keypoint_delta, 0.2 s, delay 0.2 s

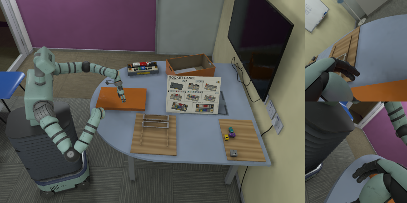R -379 1287 1149, 1 100 0, -45 1 89, 53, tips 13 6 104, 20 72 105, 5 72 106. L -228 1318 1435, 1 100 0, -54 1 84, 57, tips 13 -5 104, 20 -74 106, 6 -74 105. Base. Camera 1419, 1 68 73, 100 -2 0

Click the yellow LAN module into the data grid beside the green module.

R501501499498499504502499496t500500500i500500500m500500500 L501500499502501496497501504t500500500i500500500m500500500 B514396531
